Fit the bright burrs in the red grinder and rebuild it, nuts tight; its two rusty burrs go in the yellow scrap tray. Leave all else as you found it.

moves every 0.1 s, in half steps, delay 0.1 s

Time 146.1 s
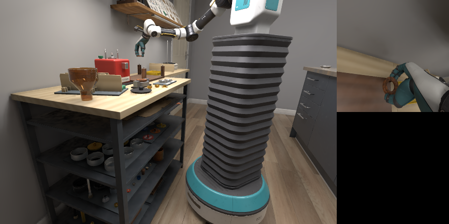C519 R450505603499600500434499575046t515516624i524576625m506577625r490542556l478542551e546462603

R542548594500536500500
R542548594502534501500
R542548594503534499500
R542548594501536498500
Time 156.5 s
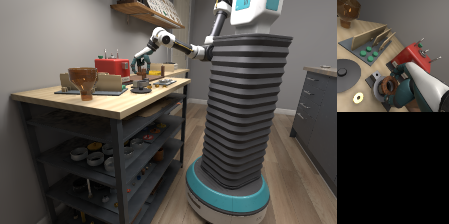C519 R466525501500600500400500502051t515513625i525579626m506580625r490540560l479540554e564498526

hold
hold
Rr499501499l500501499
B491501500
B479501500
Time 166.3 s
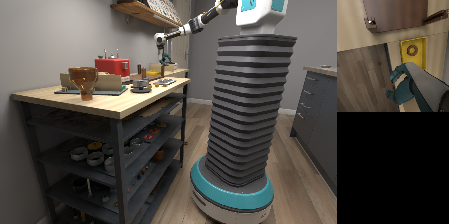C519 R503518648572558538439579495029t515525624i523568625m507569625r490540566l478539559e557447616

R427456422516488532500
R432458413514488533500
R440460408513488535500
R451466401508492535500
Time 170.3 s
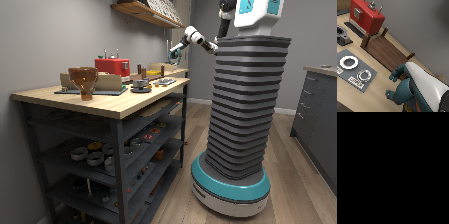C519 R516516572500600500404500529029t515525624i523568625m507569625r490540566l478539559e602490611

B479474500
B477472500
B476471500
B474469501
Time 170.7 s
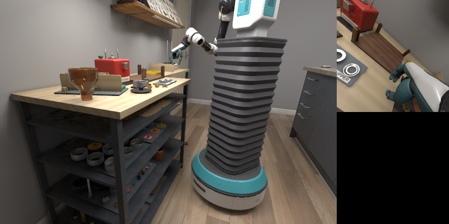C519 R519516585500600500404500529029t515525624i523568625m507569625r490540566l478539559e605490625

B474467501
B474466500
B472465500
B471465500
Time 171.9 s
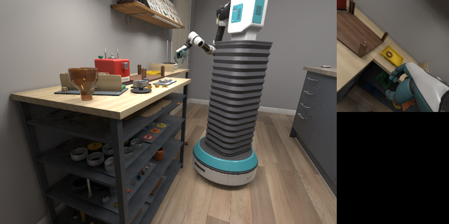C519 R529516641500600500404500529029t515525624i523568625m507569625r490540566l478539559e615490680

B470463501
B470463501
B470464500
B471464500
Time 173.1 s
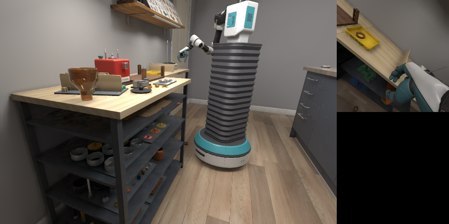C519 R539516697500600500404500529029t515525624i523568625m507569625r490540566l478539559e625490735

B480475500
B481476500
B482478500
B484480500
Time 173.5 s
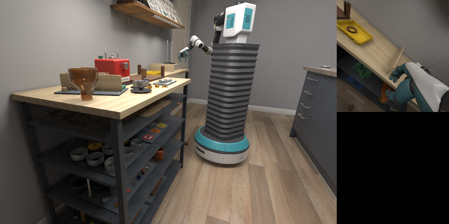C519 R541516710500600500404500529029t515525624i523568625m507569625r490540566l478539559e627490749

B485483500
B487484500
B489486500
B491488500
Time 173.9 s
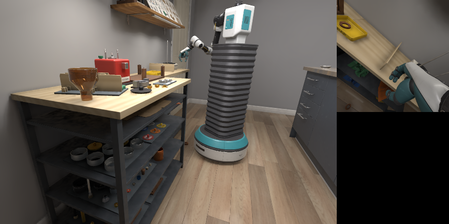C519 R543516720500600500404500529029t515525624i523568625m507569625r490540566l478539559e629490758

B492491500
B494492501
B496494501
B497497500
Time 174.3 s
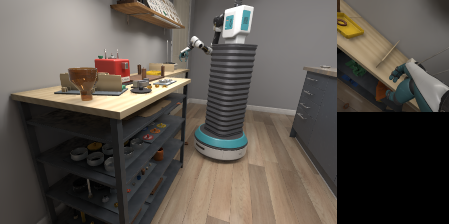C519 R544516725500600500404500529029t515525624i523568625m507569625r490540566l478539559e630490764

hold
hold
hold
hold
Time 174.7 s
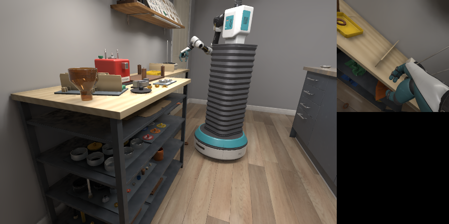C519 R544516726500600500404500529029t515525624i523568625m507569625r490540566l478539559e630490765

hold
hold
hold
hold
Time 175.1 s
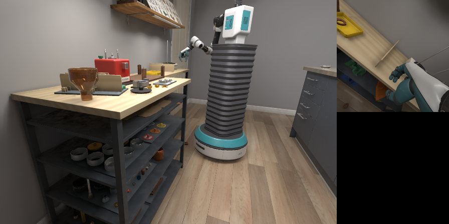C519 R544516726500600500404500529029t515525624i523568625m507569625r490540566l478539559e630490765

hold
R501506492501496498500
R502518488501492498500
R504546482501484496500
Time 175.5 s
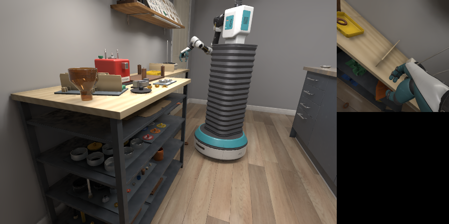C519 R544517726501600500404501527029t515525624i523568625m507569625r490540566l478539559e630490765

R508572477501478496500
R509592476502474494500
R510602474502472494500
R510608472502472494500
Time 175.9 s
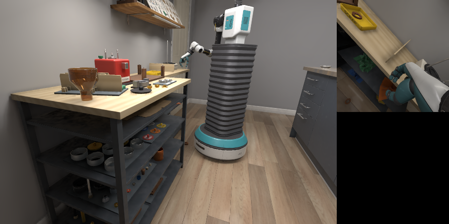C519 R546532722504600502401503512029t515525624i523568625m507569625r490540566l478539559e637494758

R510606472502472494500
R509604471502472494500
R509606471500470494500
R510606472500470494500
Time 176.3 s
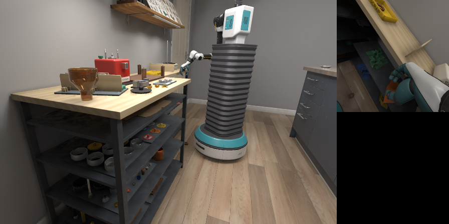C519 R548554717508600504401508492029t515525624i523568625m507569625r490540566l478539559e642497749

R510606474500472494500
R510608474500472494500
R508606473498472495500
R510606474498472493500
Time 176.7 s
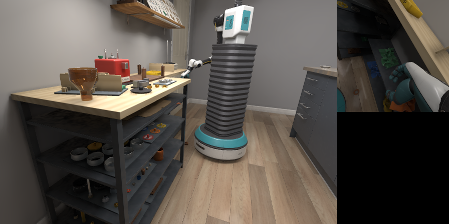C519 R550576712511599507405513473029t515525624i523568625m507569625r490540566l478539559e640500741

R509604476500474494500
R508606477500478494500
R507600481500482496500
R505582487499488497500
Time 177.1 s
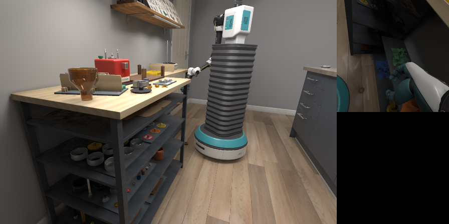C519 R552598707515599508411517457029t515525624i523568625m507569625r490540566l478539559e632503732

R505558493500494500500
R503530497500498500500
R503510499
hold
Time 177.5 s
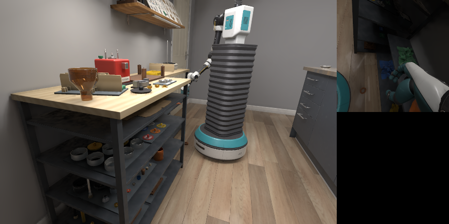C519 R553609706515599508414517453029t515525624i523568625m507569625r490540566l478539559e624503726

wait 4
R499498497
hold
R499498497
hold
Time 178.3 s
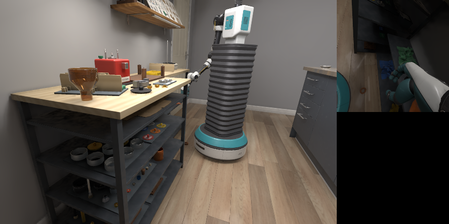C519 R553609706515599508413517453029t515525624i523568625m507569625r490540566l478539559e623503726

hold
R501500498
R501504498e496506500
R501510498e497512501
R498518499e497522501
R500524500e499530502
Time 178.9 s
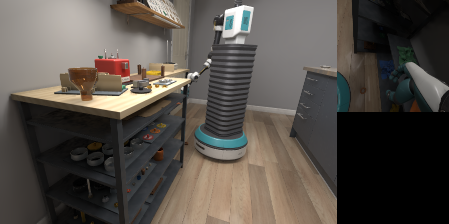C519 R553610706515599508413517453029t515525624i523568625m507569625r490540566l478539559e623504726

R500532500e501536503
R503538499e501542503
R501544498e497546501
R501548498e494546498
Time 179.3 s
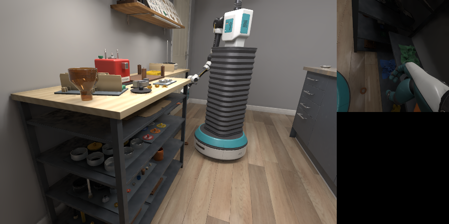C519 R553617706515599508413517453029t515525624i523568625m507569625r490540566l478539559e623511725

R500550500e492546497
R503548499e496546500
R501544498e497546501
R501542498e499546502
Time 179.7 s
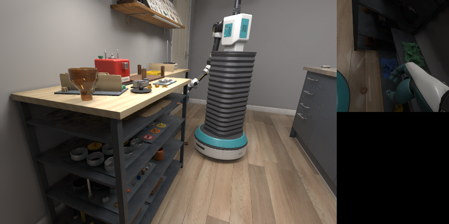C519 R553628706515598508413517453029t515525624i523568625m507569625r490540566l478539559e622520725

R500540500e499546502
R500538500e500546504
R500538500501500498500e501544503
R503540499e501546503
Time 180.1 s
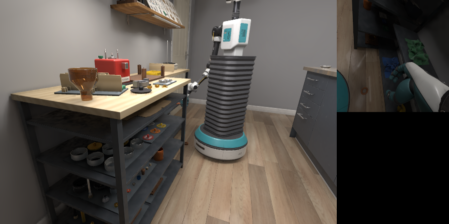C519 R553636706515599508413517453029t515525624i523568625m507569625r490540566l478539559e622529725

R503544499e499548502
R503540499e503546503
R502544501e499546502
R502544501e499546502
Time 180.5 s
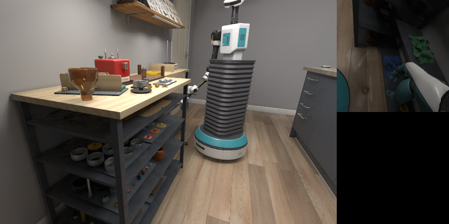C519 R553645706516598509414518453029t515525624i523568625m507569625r490540566l478539559e622538725

R500542500e499546502
R501538498e501546503
R500540500e501546503
R502544501e499546502
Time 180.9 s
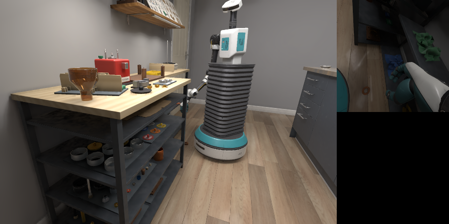C519 R553654706516598509414518453029t515525624i523568625m507569625r490540566l478539559e623548726

R502544501e497546501
R503542499e500546500
R501540498e499544502
R501540498e499546502
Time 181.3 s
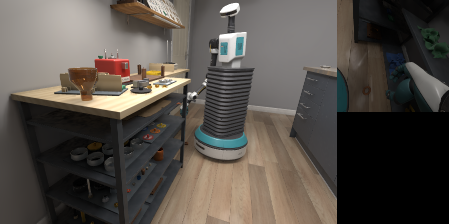C519 R554663707516598509414518453029t515525624i523568625m507569625r490540566l478539559e623557726

R500540500e501546503
R502540501e501546503
R502540501e501546503
R503542499e499546502
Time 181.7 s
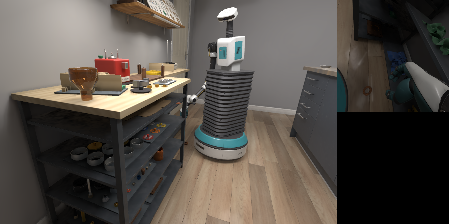C519 R554672707516598509414518453029t515525624i523568625m507569625r490540566l478539559e623566727

R500542500e499546502
R500542500e499546502
R500538500e500546504
R502540501e501546503
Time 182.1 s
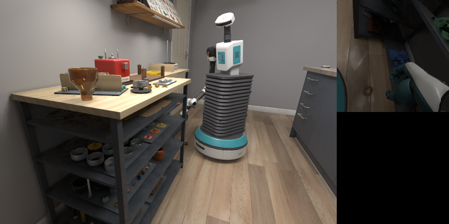C519 R554681707516598509414518453029t515525624i523568625m507569625r490540566l478539559e623575727

R502540501e501546503
R502542501e501546503
R501538498e503546503
R501538498e503548503
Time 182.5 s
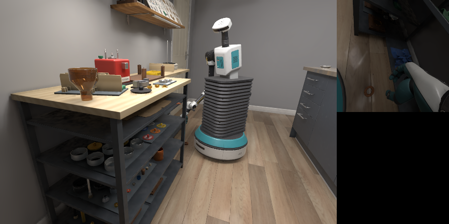C519 R554690707516598509414518453029t515525624i523568625m507569625r490540566l478539559e624584727

R500538500e502548505
R502540501e502548505
R500540500e500548504
R498538499e500548504
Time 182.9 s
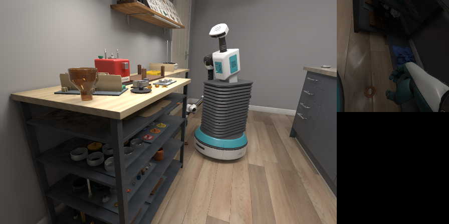C519 R554698707516598509414518453029t515525624i523568625m507569625r490540566l478539559e625594728

R498538499e502548505
R499532497e505546508
R501526498e507544509
R498518499e504532508
